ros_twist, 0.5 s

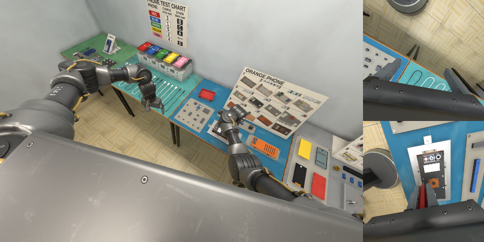R 548 -171 98, 1 1 -100, 96 -28 0, 16. L 533 314 169, 0 0 -100, 0 100 0, 110. Base. Camera 116 17 842, 50 13 -86, 26 -97 0

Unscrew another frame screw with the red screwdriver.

right_twist: {linear: {x: 0.000, y: 0.000, z: -0.001}, angular: {x: 0.00, y: 0.02, z: -2.02}}
right_gripper: {position: 0.000}
left_twist: {linear: {x: 0.000, y: 0.000, z: 0.000}, angular: {x: 0.00, y: 0.00, z: 0.00}}
left_gripper: {position: 0.110}
cmd_vel: {linear: {x: 0.000, y: 0.000}, angular: {z: 0.000}}
